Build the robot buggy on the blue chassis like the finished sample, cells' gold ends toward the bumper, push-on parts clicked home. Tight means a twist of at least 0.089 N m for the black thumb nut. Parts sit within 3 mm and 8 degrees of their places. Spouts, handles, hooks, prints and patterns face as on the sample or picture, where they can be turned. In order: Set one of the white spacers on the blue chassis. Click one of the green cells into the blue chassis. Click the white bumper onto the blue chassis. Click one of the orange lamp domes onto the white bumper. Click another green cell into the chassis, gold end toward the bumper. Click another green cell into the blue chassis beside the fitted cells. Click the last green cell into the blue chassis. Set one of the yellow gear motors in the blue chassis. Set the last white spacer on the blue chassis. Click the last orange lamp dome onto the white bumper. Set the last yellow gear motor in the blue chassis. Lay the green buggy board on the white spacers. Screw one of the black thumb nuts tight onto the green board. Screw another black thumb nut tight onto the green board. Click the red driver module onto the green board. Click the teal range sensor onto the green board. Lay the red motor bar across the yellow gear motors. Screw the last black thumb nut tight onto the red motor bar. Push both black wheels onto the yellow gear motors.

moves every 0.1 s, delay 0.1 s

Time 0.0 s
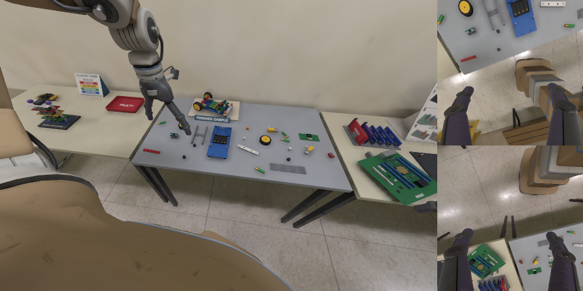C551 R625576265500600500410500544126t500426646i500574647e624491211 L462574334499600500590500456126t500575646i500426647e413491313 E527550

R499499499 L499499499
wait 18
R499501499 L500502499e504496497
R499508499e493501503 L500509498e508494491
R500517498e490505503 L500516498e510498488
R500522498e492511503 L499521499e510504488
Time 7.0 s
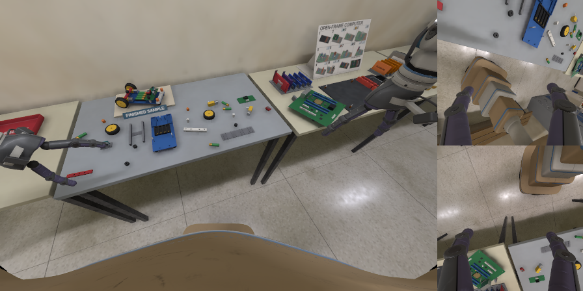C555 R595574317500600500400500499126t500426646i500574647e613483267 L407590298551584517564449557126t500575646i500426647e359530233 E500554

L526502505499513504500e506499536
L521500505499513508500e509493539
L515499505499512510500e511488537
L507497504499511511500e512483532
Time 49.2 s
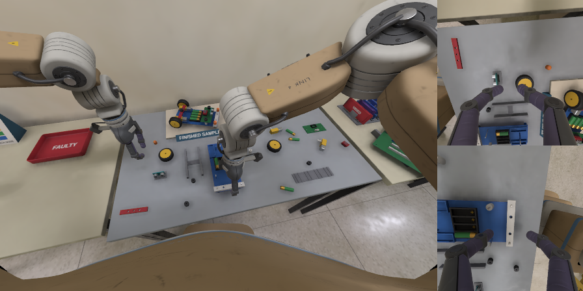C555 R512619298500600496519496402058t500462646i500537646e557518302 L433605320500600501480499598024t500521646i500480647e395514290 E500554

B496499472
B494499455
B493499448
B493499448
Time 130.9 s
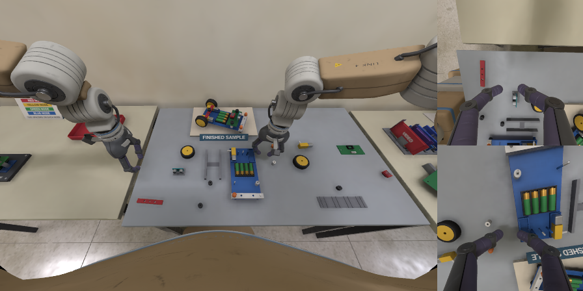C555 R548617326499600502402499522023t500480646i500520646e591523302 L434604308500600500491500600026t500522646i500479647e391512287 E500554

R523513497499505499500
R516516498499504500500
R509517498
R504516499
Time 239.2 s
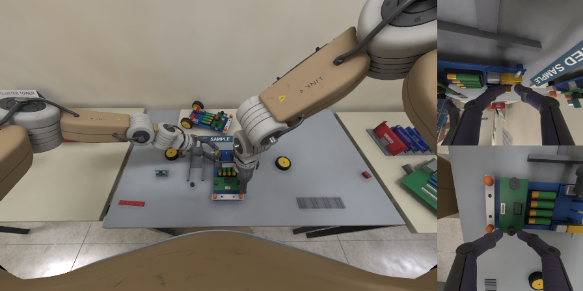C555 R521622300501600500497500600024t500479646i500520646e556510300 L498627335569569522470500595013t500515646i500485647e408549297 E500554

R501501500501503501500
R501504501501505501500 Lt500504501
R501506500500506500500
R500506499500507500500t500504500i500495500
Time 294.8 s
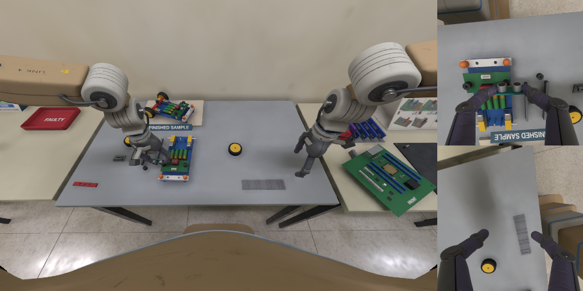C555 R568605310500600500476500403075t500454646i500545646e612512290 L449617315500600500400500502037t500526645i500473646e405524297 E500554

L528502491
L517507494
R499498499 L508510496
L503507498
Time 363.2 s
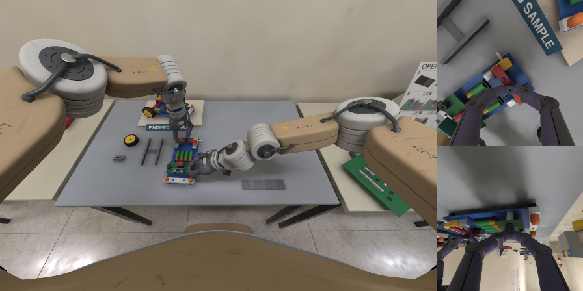C555 R475622314431569522470500405000t500492645i500508646e576552302 L464623348500600500556500583012t500514645i500485646e441530302 E500554

Rt500502499i500496498 Lt500504500i500496500
Rt500501499i500497498
Ri500498499
Ri500497499 Lt500502500i500498500
Rt500504499i500492497
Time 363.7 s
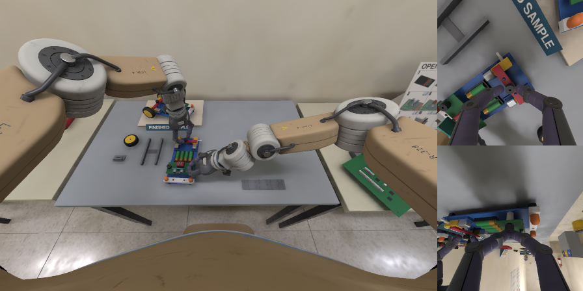C555 R475622314431569522470500405000t500492645i500507645e576552302 L464623348500600500556500583022t500519645i500481646e441530302 E500554

Rt500508497i500487494 Lt500502501
R500499499i500486493 L500498498i500499500
R500498499t500505498i500491496 L500497498
R500495499t500499500i500499499 L499494498
R501489500t500496501i500504501 L497488498
R506483502500501500500t500489501i500511501 L493483499501499500500t500507500i500493500
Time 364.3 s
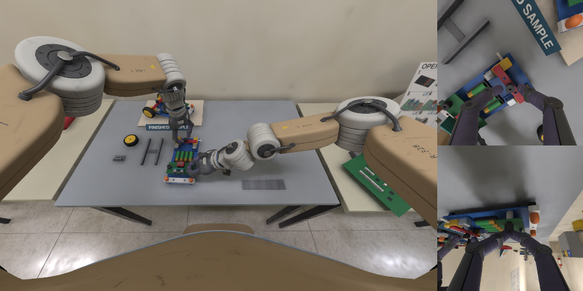C555 R475621314431569522470500405000t500492645i500507645e576552302 L464621348500600500556500583023t500520646i500480646e441529302 E500554

R516485508498505498500t500479501i500522502 L480484500502492500500t500519500i500481500
R526489515495512496500t500471501i500530501 L468488500504484500500t500524500i500475500
R530496519491521493500t500473500i500529500 L465494500506475499500
R532501520489528492500 L467499501507468497500
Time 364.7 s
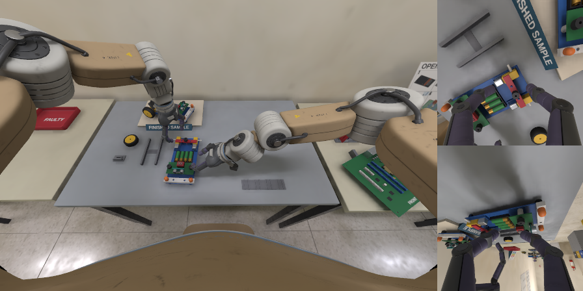C555 R485616320440575528452495412056t500462647i500535647e580545303 L452616349500600506535494593067t500543646i500459647e425524302 E500554

R533504520490532492500e490488503 L467502501508465496500i500496500
R533505520492533492500t500497500 L468502501508465496500
R533506520494534492500 L469502501508466494500t500501500
R534506521495535493500 L469503501509465493500
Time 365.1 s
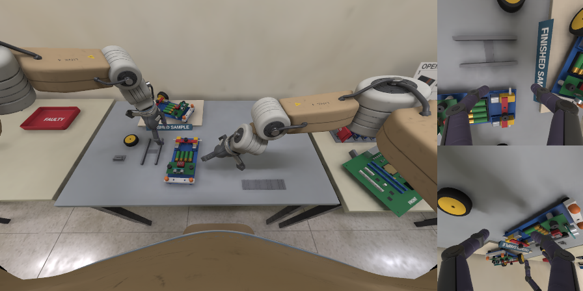C555 R499618329463584540420492441074t500454646i500545646e578542304 L439617350500599517489483598074t500545646i500455647e412525300 E500554

R533506520498535494500 L469503501508466492500
R533506519500533495500 L470503501508466491500
R529507517501526496500 L469502501508466490500
R523509513501518497500 L469502501508467489500e473509483
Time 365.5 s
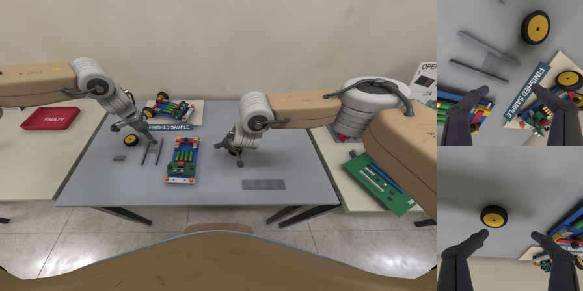C555 R515622340493587549401498490075t500454646i500545646e570543304 L423619351500595531434477571075t500546646i500455647e393531291 E500554

R516510508501509498500 L470503501509467488500e474510481
R510510504 L470503501509467486500e474511479
R505505502500501500500 L470503501509468485500
R502501500 L470502501508470485500
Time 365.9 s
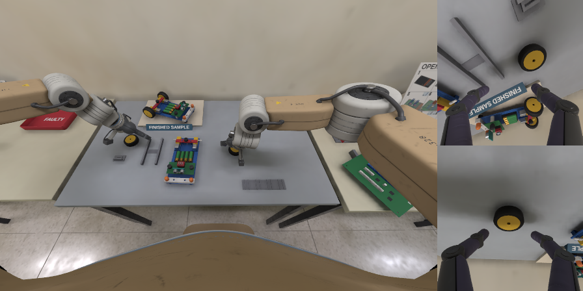C555 R520626343499587550400500499075t500454646i500545646e570545303 L410621352500590543405487527075t500546646i500455647e381536281 E500554

L470504501506476488500
L472506502505482491500
L482509501503491495500
L490509500
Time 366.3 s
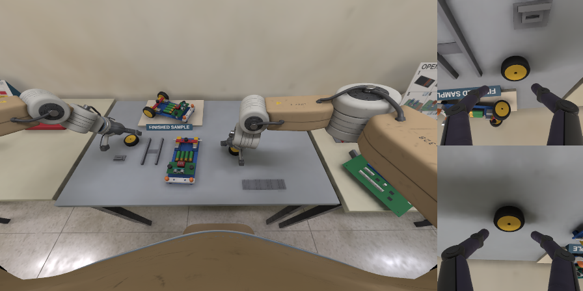C555 R520626343499587550400500499075t500454646i500545646e570546303 L399624353499587549400499500075t500546646i500455647e376539275 E500554

L496505499501500500500
hold
hold
hold
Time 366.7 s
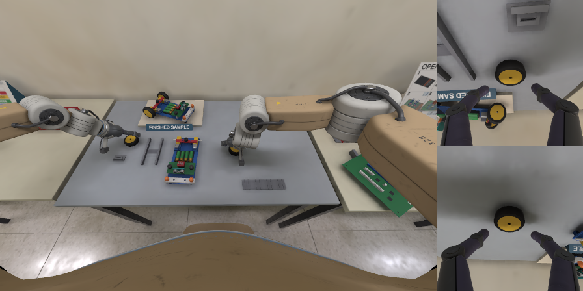C555 R520626343499587550400500499075t500454646i500545646e570546303 L397626354500586550400500500075t500546646i500455647e375541274 E500554

hold
L501498500
L502497501
L503497500
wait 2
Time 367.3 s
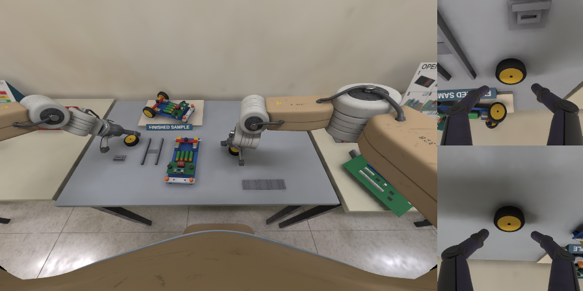C555 R520626343499587550400500499075t500454646i500545646e570546303 L397626354500586550400500500075t500546646i500455647e375540274 E500554

R502504498 L499504498
R503509498 L497509497
R503512499 L498512497
R501513499 L500514498
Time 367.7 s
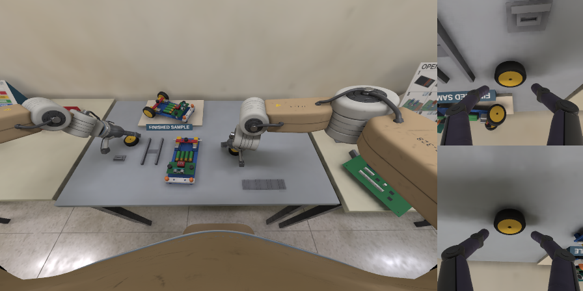C555 R520630343499587550400500499075t500454646i500545646e570548303 L396629354500586550400500500075t500546646i500455647e375542274 E500554

R501512499e497504499 L501513499
R501510499 L502511498
L501506498
R501500498
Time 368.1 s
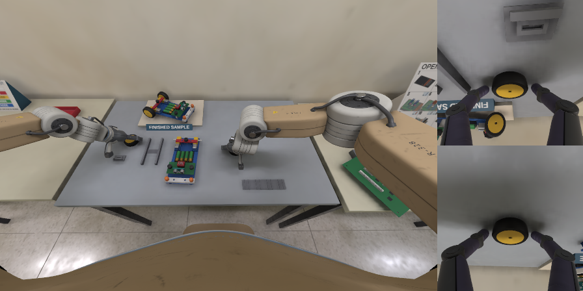C555 R521635343499587550400500499075t500454646i500545646e570549302 L397634353500586550400500500075t500546646i500455647e377545275 E500554

hold
R501499499t500505500i500495500 Lt500496500i500505500
hold
Ri500495500 Lt500496500
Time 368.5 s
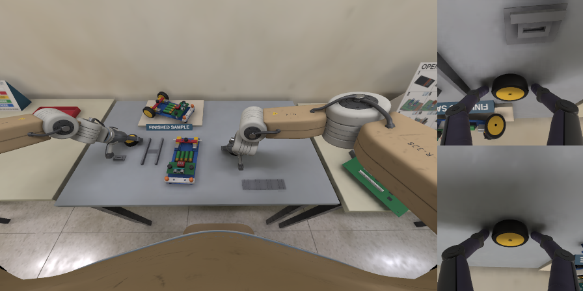C555 R520635343499587550400500499071t500456646i500544646e570550302 L396635353500586550400500500072t500544646i500455647e376545275 E500554

Rt500505500i500495500 Lt500496500i500505500
Rt500505500i500495500 Lt500496500i500505500
Rt500505500i500495500 Lt500495500i500505500
Rt500505500i500495500 Lt500495500i500505500
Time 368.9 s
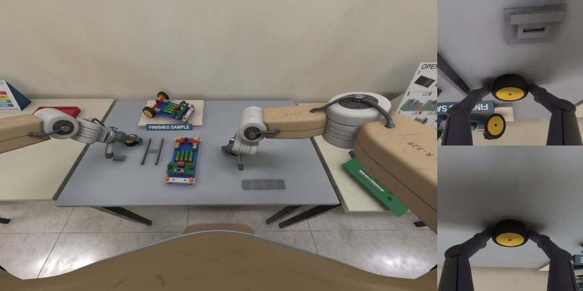C555 R520635343499587550400500499061t500461646i500538646e570550302 L396635353500586550400500500063t500539646i500459647e376545275 E500554

Rt500506499i500490499 Lt500495500i500505500
Rt500520495i500471493 Lt500500499i500501500
Rt500532490i500455483 Lt500488497i500519497
Rt500534488i500451479 Lt500475493i500537489
Rt500535488i500450478 Lt500465488i500550480
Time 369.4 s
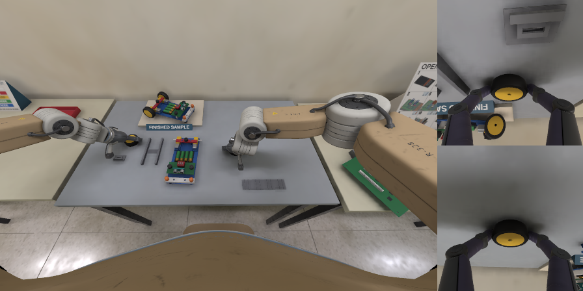C555 R520635343499587550400500499056t500464646i500537646e570550302 L396635353500586550400500500059t500536646i500461646e376545275 E500554

hold
Lt500465487i500550479
hold
Lt500466488
hold
R501498499 L501497499
R501492499 L501492499
R501483499 L501486499
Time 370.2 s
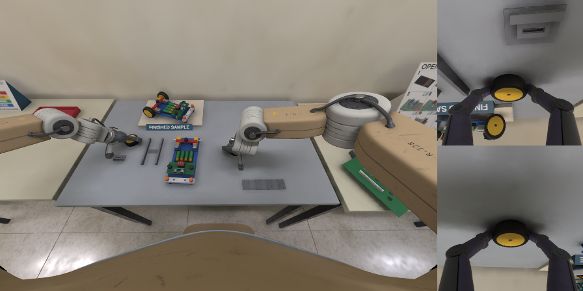C555 R521635343499587550400500499056t500464645i500537646e570549302 L396635353500586550400500500056t500534645i500462646e376545274 E500554

R501473498 L501478499
R501466498 L501473499
R501469499e497478503 L501475500
R501476499e497477503 L501481499
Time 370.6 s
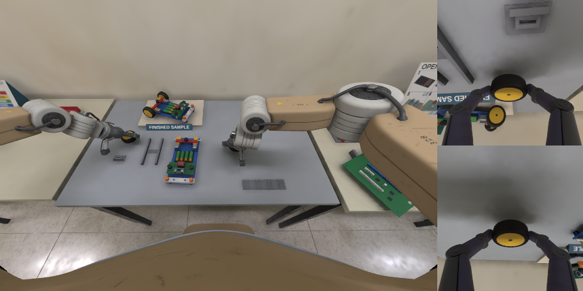C555 R521625342499587550400500498056t500464645i500537646e571544304 L396627353500586551400500500056t500534645i500462646e375541273 E500554

R501486499e496486501 L501489499
Re497495500
hold
hold
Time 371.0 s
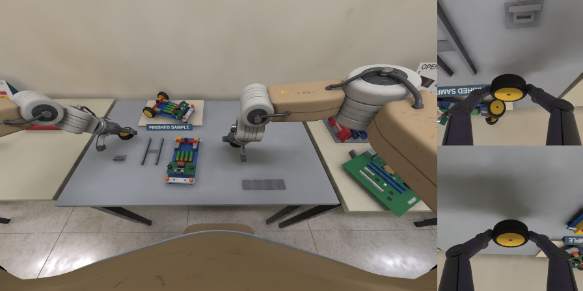C555 R521619343499587550400500499056t500464645i500537646e570538304 L396623354500586550400500500056t500534645i500462646e374539273 E500554

hold
hold
B501503499
B505514498
B510527496
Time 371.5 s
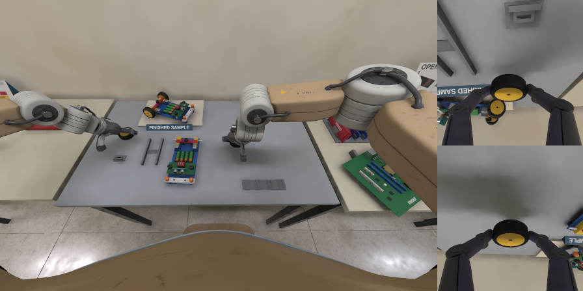C555 R520619343499587550400500499056t500464645i500537646e568538305 L396622354500586550400500500056t500534645i500462646e372540274 E500554

B515540494
B518548493
L499499499 B520553493
B519552493
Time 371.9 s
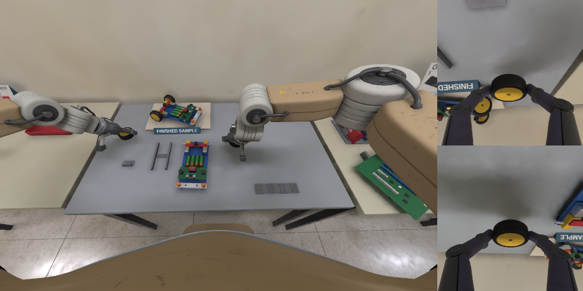C555 R520619343499587550400500499056t500464645i500537646e569538305 L396623354500586550400500499056t500534645i500462646e374540273 E500554

B517548493
B514538494
R503498498 B510526496
B504511499
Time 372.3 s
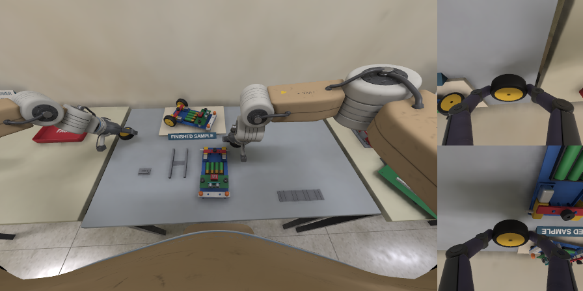C555 R521619342499587550400500499056t500464645i500537646e572538304 L397623353500586550400500500056t500534645i500462646e375539273 E500554

hold
hold
hold
hold
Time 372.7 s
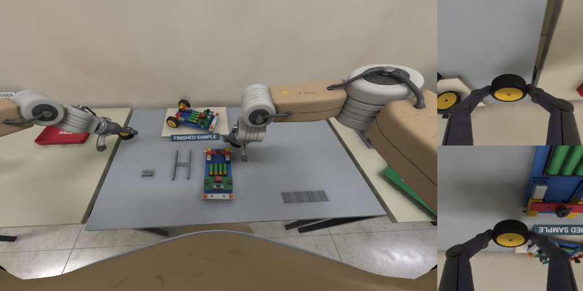C555 R521619342499587550400499499056t500464645i500537646e570538304 L397622353500586551400500500056t500534645i500462646e374539273 E500554

hold
hold
hold
hold
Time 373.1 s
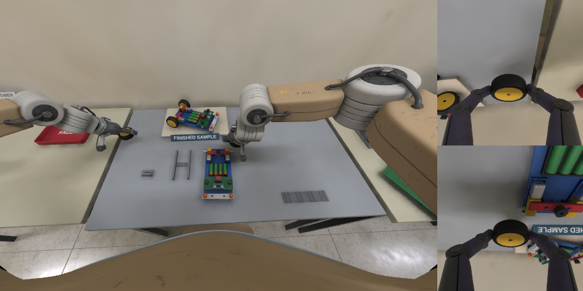C555 R521619342499587550400500499056t500464645i500537646e570538304 L397623353500586550400500500056t500534645i500462646e374539273 E500554

hold
R501490498e500491501 L506493497
R502483497500500501500e502485501 L514489495500499498500
R505486496499503505500 L527491493498494490500
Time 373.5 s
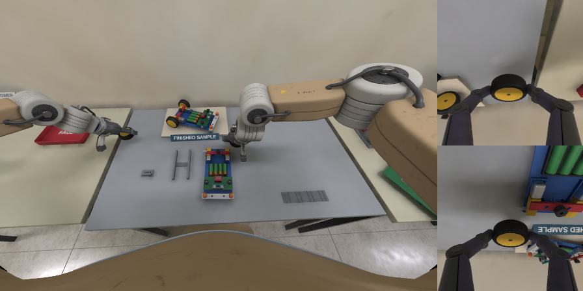C555 R521616342499587550400499499056t500464645i500537646e571534304 L398621353500586550400500499056t500534645i500462646e374539273 E500554

R508493495498507511500 L537495490495489482500
R509499495495511519500 L541497490492485475500
R508503495492515526500 L541498489490482471500
R507504496489518529500 L539497490488481470500
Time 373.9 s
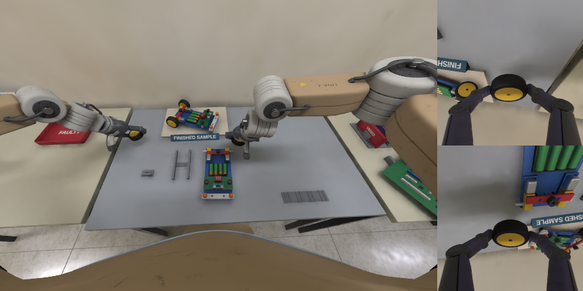C555 R523614341486588546403479512056t500464645i500537646e586538303 L414620349517588545406529480056t500534645i500462646e375541274 E500554

R507504496487519529500 L539497490485482471500
R506505496485519529500 L538498490483483472500
R506506496483518528500 L538498490481483473500
R506506497481517527500 L538498489479483474500e510511509
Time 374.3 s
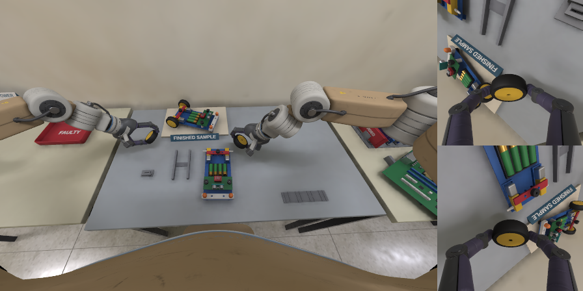C555 R525617339461585535428448546056t500464645i500537646e604548295 L431619345544583533436555447056t500534645i500462646e377546275 E500554

R506507497479517527500 L539499489477484475500e512512509
R505507497477516526500 L539499490476485477500
R503507498476515524500 L538499490474486478500
R502507498474514522500 L538500490473487479500
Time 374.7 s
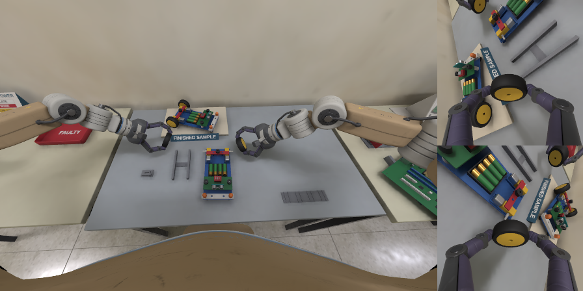C555 R526620338439576523460446575056t500464645i500537646e611554289 L447619342564574521468550419056t500534645i500462646e381550278 E500554

R502508498472513521500 L538502491472488481500
R501508498472511519500 L533504492475491484500
R499508498473509517500 L528505493480494488500
R497508498478506513500 L524506494485496492500
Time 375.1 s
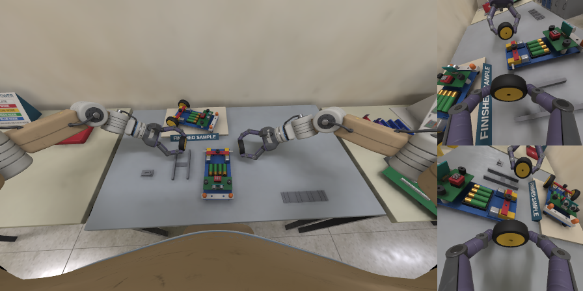C555 R526624337419558506493481598056t500464645i500537646e608564287 L465621338582557505497515401056t500534645i500462646e392560284 E500554

R496509498485504509500 L522507494489497494500
R494511497492502504500 L520511495494498496500
R493511498 L517513496498499499500
R495507498 L513514497
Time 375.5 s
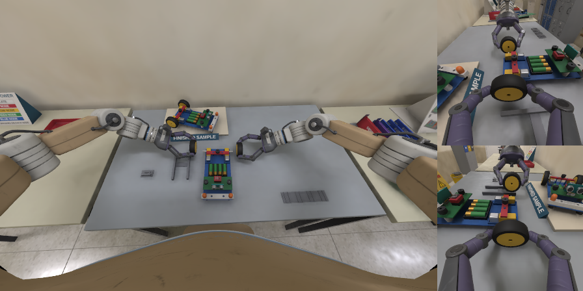C555 R524629337413549499499500600056t500464645i500537646e601567289 L474625336587550501501500400056t500534645i500462646e399565286 E500554

L509513498
L505506499
L501501499
L500499498
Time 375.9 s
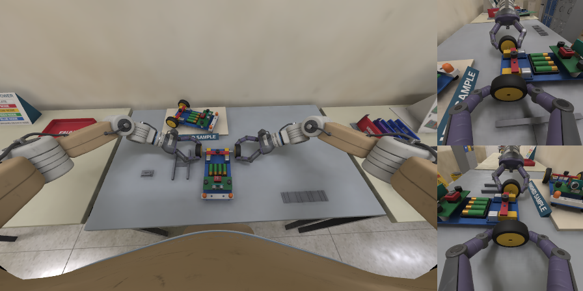C555 R523630337413550499499500600056t500464645i500537646e601567289 L478630336586550501501500400055t500534645i500462646e402567287 E500554

hold
hold
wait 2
R499498499 L499498498
hold
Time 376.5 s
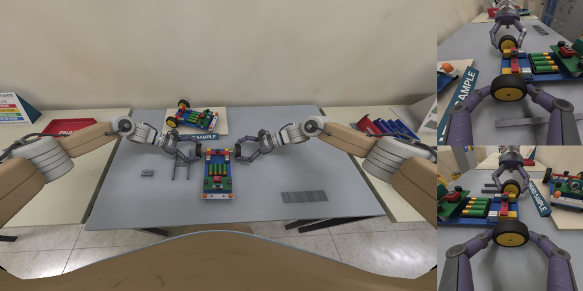C555 R523630337413550500499500600056t500464645i500537646e600567289 L477630336586551501501500400055t500534645i500462646e402567286 E500554

hold
R500498498
hold
R499498498 L500500499
R497499499 L500501500500499499500
R496500499 L501501500
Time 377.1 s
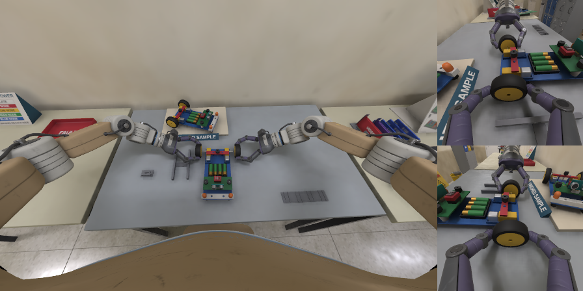C555 R522630337413550500499500600056t500464645i500537646e600567289 L477630336586551501501500400055t500534645i500462646e402567286 E500554

R497499499 L502500499
R497499499 L503499498
R497498498 L503498498
R497498498 L503498498
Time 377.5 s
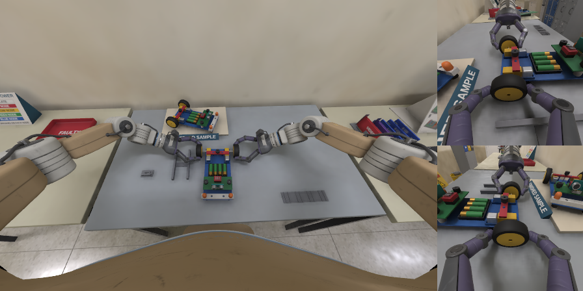C555 R521631337413550499499500600056t500464645i500537646e599568289 L478631336587550502502500400055t500534645i500462646e403568286 E500554

R497498499 L503498499
R496498499 L504498499
R494498498 L506498499
R494498498 L506498498
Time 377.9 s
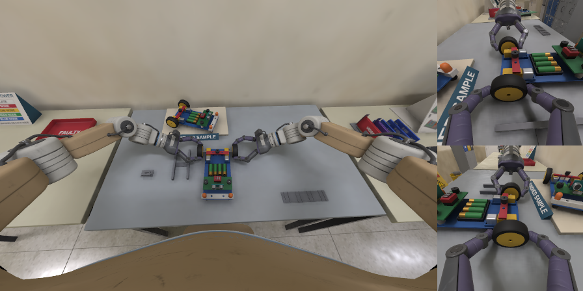C555 R520631337413550500499500600056t500464645i500537646e599568289 L479631336587550502502500400055t500534645i500462646e403568287 E500554

R497498498
hold
hold
hold
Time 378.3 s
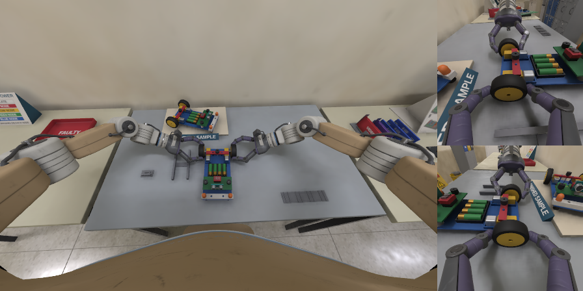C555 R518631337413550499499500600056t500464645i500537646e598568289 L481631336587550502502500400056t500534645i500462646e404568287 E500554

R499498498 L502498498
R496498498 L504498498
R495498499 L505498499
R493498498500500501500 L507498499
R491497498 L509498498
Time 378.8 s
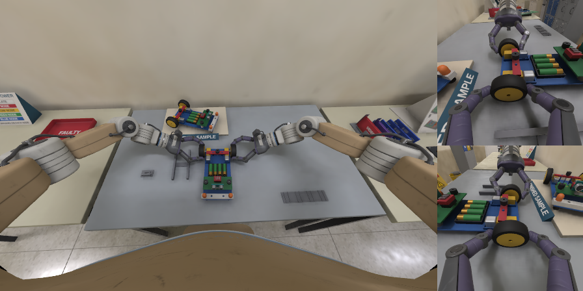C555 R518631337413550500500500600056t500465645i500537646e598568290 L481631337586550502502500400055t500534645i500462646e404568287 E500554

R489497498e494498504 L511497498
R488497498 L512497498
hold
hold
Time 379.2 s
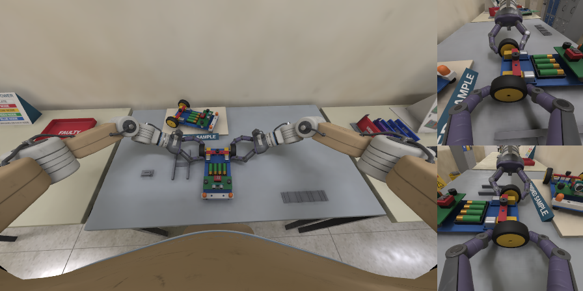C555 R518631337413550500500500600056t500465645i500537646e598567290 L481631337586551502503500400055t500534645i500462646e405568287 E500554

hold
R493497497 L508498498
R495497498 L505498498
R498498498 L502498498
R500498499t500526492i500461487 L499499498t500474492i500539488
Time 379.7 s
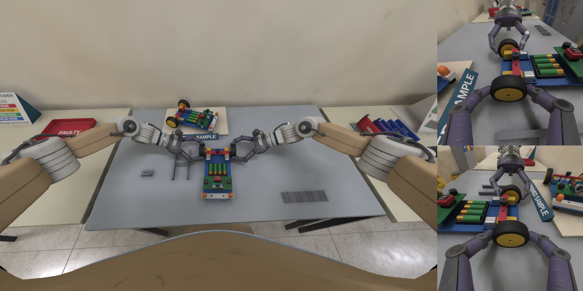C555 R518631337413550500500500600056t500465645i500537646e598567290 L481631337586550502502500400055t500534645i500462646e405568287 E500554

Rt500509498i500486498 L499499499t500491498i500514498
Rt500499500i500501500 Lt500501500i500499500
Rt500497500i500503500 Lt500503500i500497500
Rt500496500i500504500 Lt500504500i500496500
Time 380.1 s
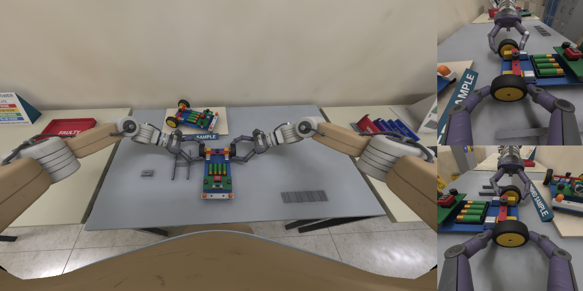C555 R518631337413549500500500600059t500462645i500538646e598567290 L481631337587550502502500400059t500536645i500460646e405568287 E500554

Rt500492500i500507500 Lt500509500i500493500
Rt500493501 Lt500509501i500495501
Rt500496501i500503501 Lt500505501i500498501
hold
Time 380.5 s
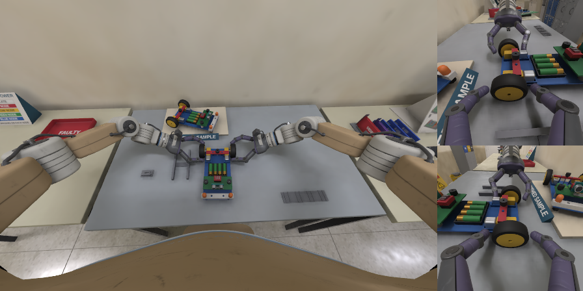C555 R518631337413549500500500600073t500455646i500545646e598567290 L481631337587550502502500400074t500545646i500454646e405568287 E500554

Ri500499500
R501498498 Li500501500
hold
R501498498 L499498498
R505496498 L495496498
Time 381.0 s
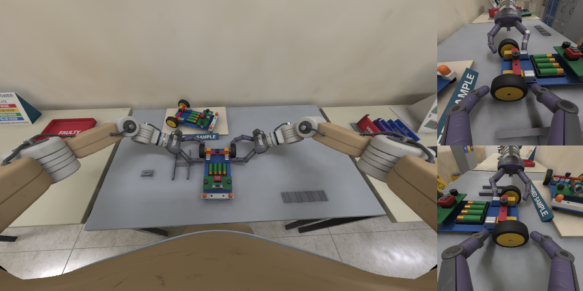C555 R518630337413549500500500600073t500455646i500544646e598567290 L481631337587550502502500400073t500545646i500455647e405568287 E500554

R510493498 L490492498
R516487499 L484487498
R522482499 L478482498e483487499
R526471498 L474471498
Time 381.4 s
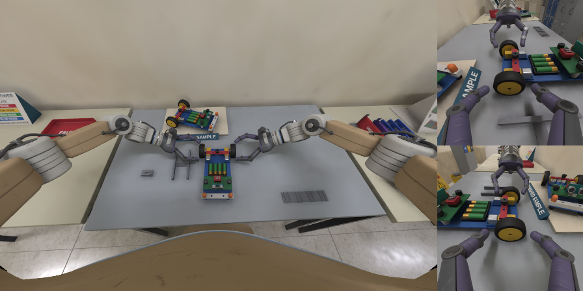C555 R523627337413549500500500600073t500455646i500544646e602566289 L475628336587550502502500400073t500545646i500455647e401567286 E500554

R527460498 L473461498
R523455498 L477455498
R516456498 L483456499
R511465499 L489465499
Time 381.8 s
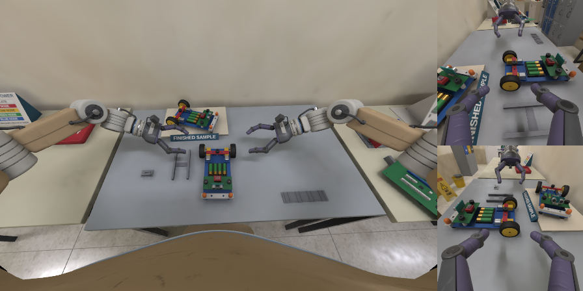C555 R534610337413549500500500600073t500455646i500544646e613558286 L465611336587550502503500400073t500545646i500455647e390559283 E500554

R507477499 L494477498
R503487498 L497487499
R500495498
L500498498
